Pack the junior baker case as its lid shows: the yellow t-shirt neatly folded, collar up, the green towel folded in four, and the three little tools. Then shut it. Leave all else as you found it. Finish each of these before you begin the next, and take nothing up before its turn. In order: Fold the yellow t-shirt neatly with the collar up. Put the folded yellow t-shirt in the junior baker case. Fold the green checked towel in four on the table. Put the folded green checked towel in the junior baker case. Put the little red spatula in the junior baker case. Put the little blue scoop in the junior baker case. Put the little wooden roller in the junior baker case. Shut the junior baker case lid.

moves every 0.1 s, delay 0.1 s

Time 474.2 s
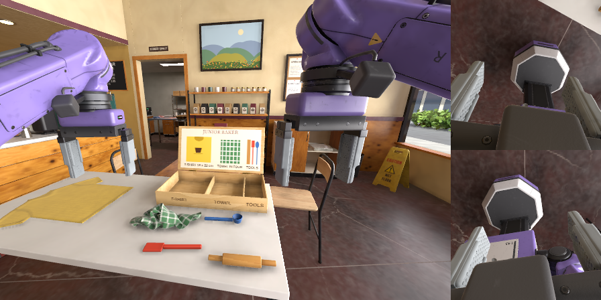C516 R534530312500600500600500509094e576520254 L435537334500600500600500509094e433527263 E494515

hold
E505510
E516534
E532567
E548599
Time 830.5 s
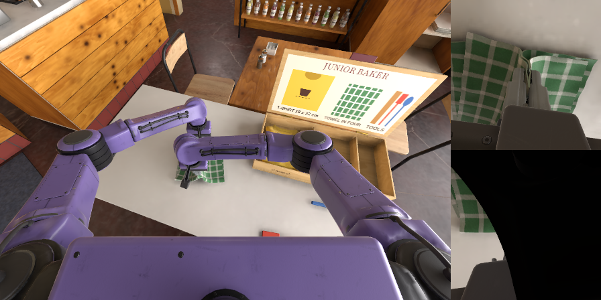C561 R471666318500600507600500499008e553597303 L472671357500600500600500499015e413593302 E500560

hold
L500500500
hold
hold
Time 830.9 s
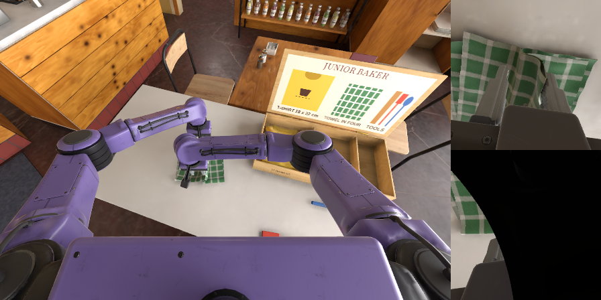C561 R471666318500600507600500499034e553597303 L472671357500600500600500499040e413593302 E500560

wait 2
R501493499500499500500e503501500 L499491500500501500500
R502486499499497500500 L499480500500503500500
R504479500499495500500 L497469500500505500500
R506477500498493500500 L497466499500508500500
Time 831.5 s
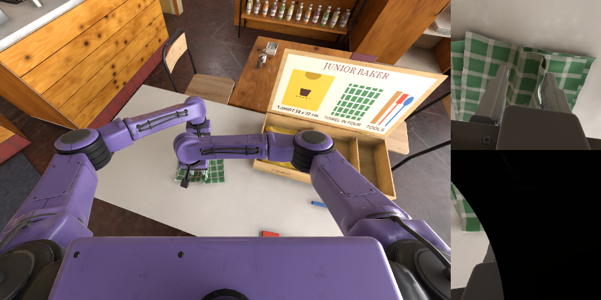C561 R471663318500600507600500501034e554596304 L472666357500600500600500497040e411590302 E500560

R508482501498489500500 L494473500500511500500e490490499
R511490501498484499500 L492484500500516500500
R516496503498481499500e515502500 L488493499500519500500
R517498504499481499500e517505498 L486496499500519500500
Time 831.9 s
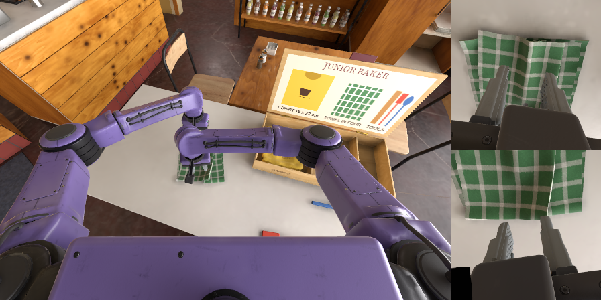C561 R474657318499600505599500516034e558594305 L469658357500600500598500482040e407587301 E500560

R513499503499487499500e513504498 L489498499500513500500
R507500501e506501499
R502500500500498500500
hold
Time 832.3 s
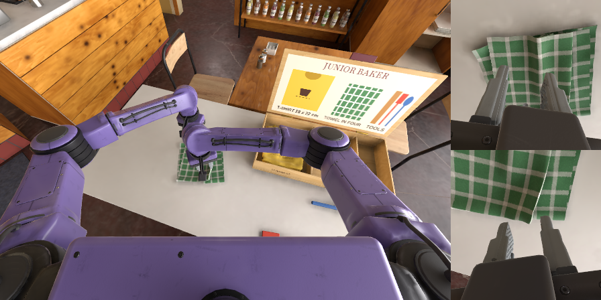C561 R478657319499600503595500531034e561595305 L466657356500600501595500467040e405587300 E500560

hold
R509500503499493500540 L493499499500508501540
R518499507499485499540 L486498498500515500540
R524499510499480499540 L481498497500520500540e486502492
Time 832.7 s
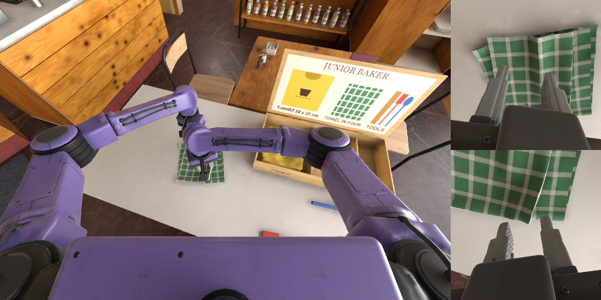C561 R480657320499600503593500535061e564595304 L465657356500600500593500463058e403587300 E500560

R524499510499479499516 L482499496499521500517e486503491
R521500511498479499500 L484499495499522500500e488503492
R518500512498479499500 L486499494500521500500e489502493
R513500513499479499500 L490499493500521500500
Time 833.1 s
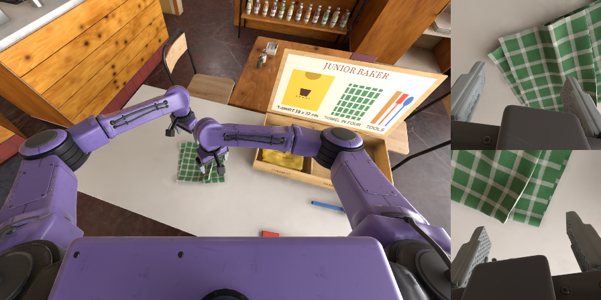C561 R488657323499600501581500559090e570595304 L458656355500600500580500440090e398588297 E500560

R509500513499479499500e504504498 L493501492500521500500
R506501513499479500500e501505498 L495501491500521500500
R505503513500479500500e500506498 L496502490500521501500
R504503513500479500500e499504498 L497503490500521501500
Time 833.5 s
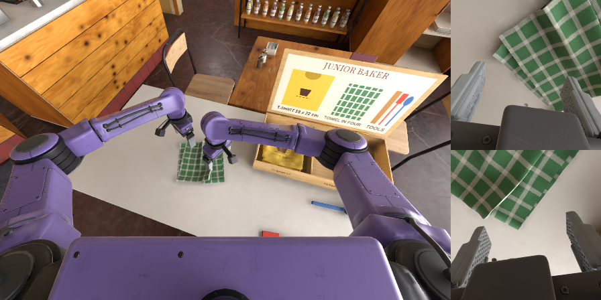C561 R492657328500600499563501578090e572596303 L456657352500600500561500421090e395588294 E500560

R503504513500479500500e497504499 L497504489500522500500
R502505514500479500500e496504499 L496505489500521500500
R500507514501479500500e495505499 L496506488500521500500
R499507515501479500500e493505499 L496507489500521500500
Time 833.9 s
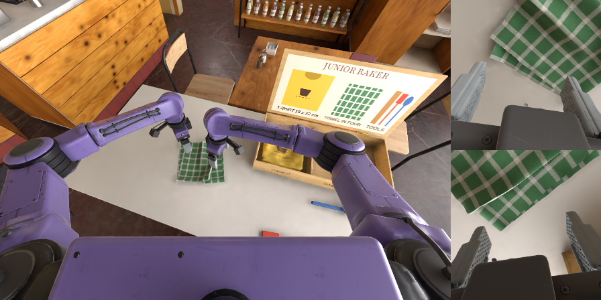C561 R493659333500600499540501592090e570598303 L454658348500600500538500407090e393589292 E500560

R498507514501479500500e491505499 L497507489500521500500
R497507514500480500500e490504499 L497508488499520500500
R495507514500481500500e488503500 L497508488499518500500
R495506512500484500500e489503500 L497507490500515500500
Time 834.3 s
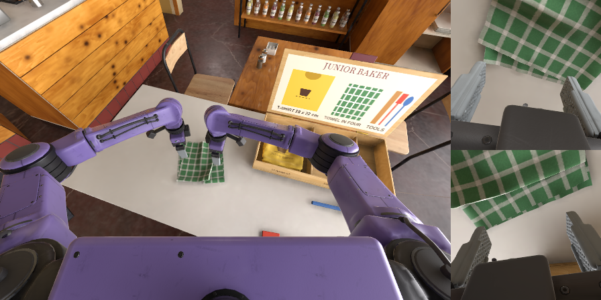C561 R492661338500600500515500599090e566599302 L453661344500600500513500401090e390591290 E500560

R495505509501488500500 L498505493500512500500
R497503505 L499503496500507500500
hold
R500500501500499500500
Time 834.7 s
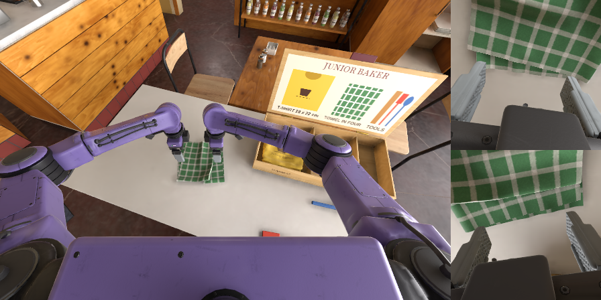C561 R490663341500600500501500600090e564600302 L452663342500600500499500400090e390591288 E500560

R500500500
hold
hold
R501503500 L500503500
R501507500 L501507500
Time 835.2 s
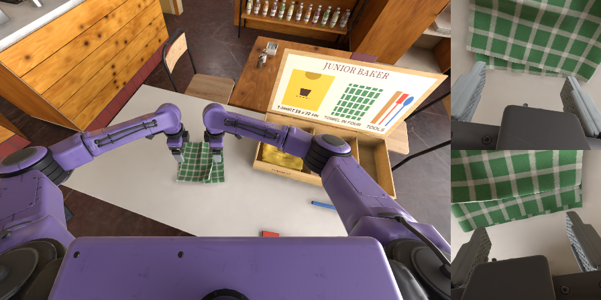C561 R490663341500600500501500600090e564600302 L452663342500600500499500400090e390591288 E500560

R502512500 L502512500
R501516500 L502516500
R502519500 L502519500
R501521500e498511495 L502521499e506511498
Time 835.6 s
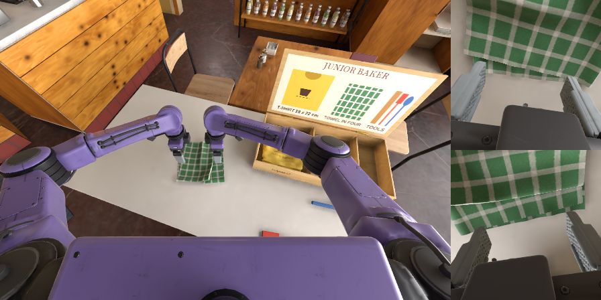C561 R491667342500600500501500600090e563602302 L453667342500600500499500400090e391593289 E500560

R502521499e497512494 L502521500
R501521499 L501521500
R501520500 L501520500
R500519500 L501519499
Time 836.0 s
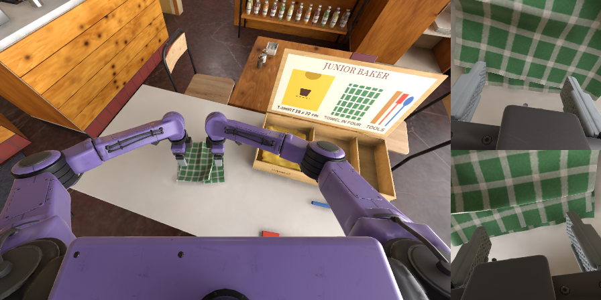C561 R491675341500600500501500600090e562605300 L453675342500600500499500400090e393597289 E500560

R500516500 L500515500
R500512500 L500511500
R500506500 L500506500
hold
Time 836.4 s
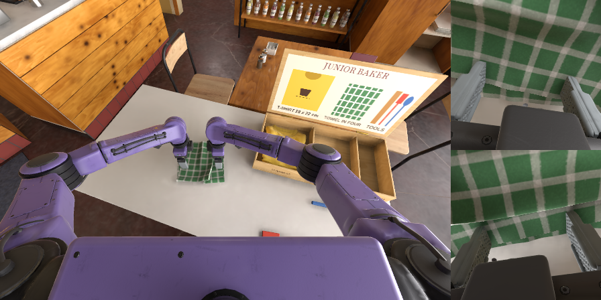C561 R491680342500600500501500600090e561606299 L454680342500600500499500400090e394599289 E500560

hold
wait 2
R502503500 L498501500
R504503500 L496501500
R507503500 L493501500
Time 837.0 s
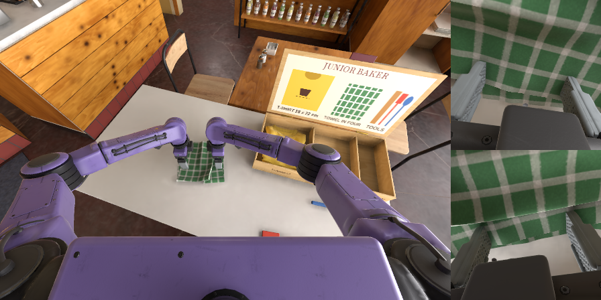C561 R491680342500600500501500600090e561606299 L453680342500600500499500400090e394599289 E500560

R510503500e509504497 L491501500
R512503500 L489501500
R513503500 L488501500
R514503500 L488501501
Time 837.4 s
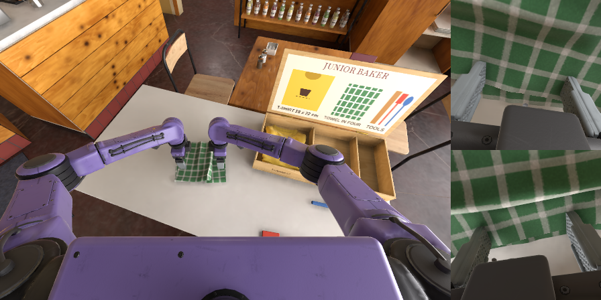C561 R494680342500600500501500600090e565607299 L450680342500600500499500400090e392598288 E500560

R514503500 L488501501e494501494
R514503500 L488501501
R513503500 L488501500
R513503501 L489501500
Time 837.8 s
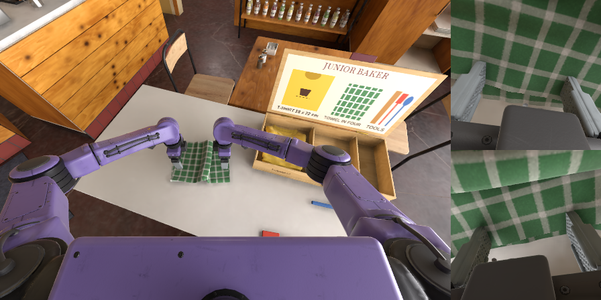C561 R499680342500600500501500600090e569607299 L446680342500600500499500400090e390598286 E500560

R512503501 L489501500
R511503501 L491501500
R508503500 L493501501
R505503500 L496501501
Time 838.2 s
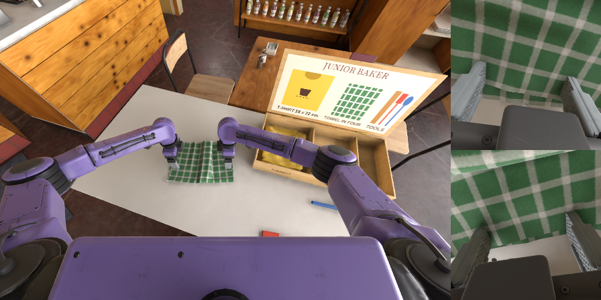C561 R502680342500600500501500600090e572606298 L443680342500600500499500400090e388597285 E500560

hold
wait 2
L499501500
L498501500
L496501500
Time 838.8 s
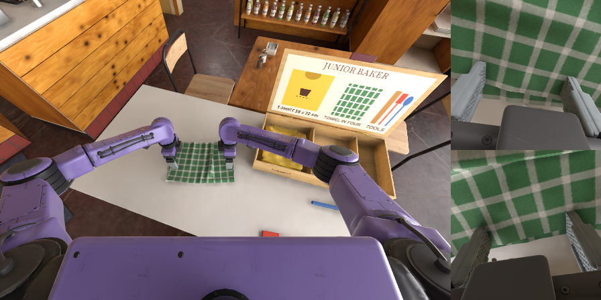C561 R502680342500600500501500600090e572606298 L442680342500600500499500400090e388597284 E500560

L495501501
L494501501
L494501501
L495501500
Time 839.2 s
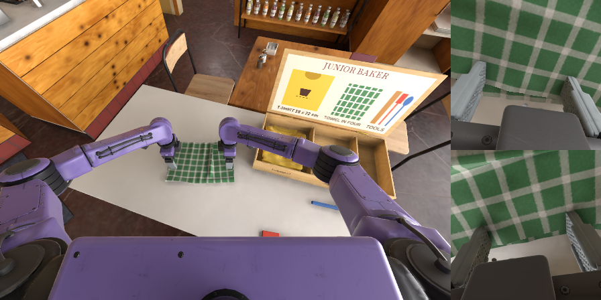C561 R502680342500600500501500600090e572606298 L440680342500600500499500400090e387596284 E500560

L495501500
L496501500
L496501501
L498501501
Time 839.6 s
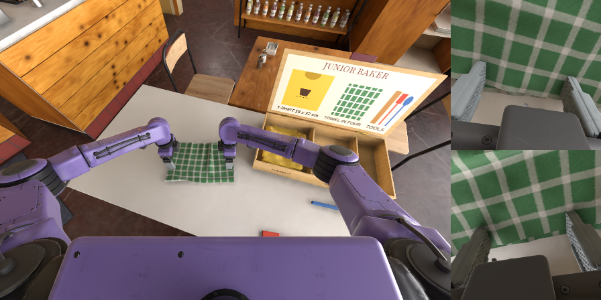C561 R502680342500600500501500600090e572606298 L438680342500600500499500400090e386596283 E500560

hold
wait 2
L499501500500499500500
L499501500500498500500
L499501500500497500500
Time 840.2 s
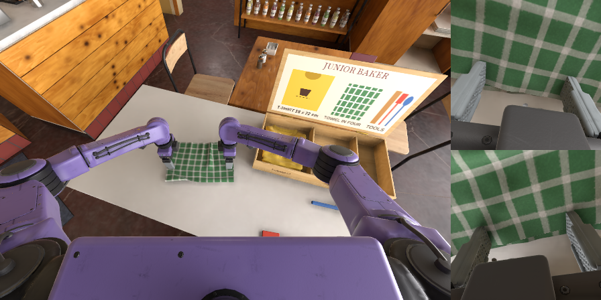C561 R502680342500600500501500600090e572606298 L438680342500600500500500400090e386596283 E500560

L499501501500496500500
L498501501500495500500
L498501500500495500500e500503498
L498501500500495500500
